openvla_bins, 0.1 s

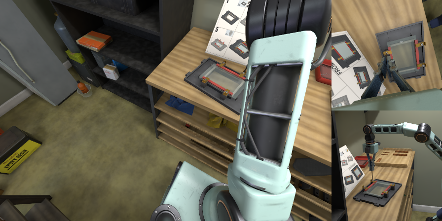R 380 -237 575, 0 53 85, -67 63 -39, 4. Base. Head 30 58. Camera 1392, 0 -53 -85

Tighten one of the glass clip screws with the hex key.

128 128 128 128 105 92 1 128 128 128 128 128
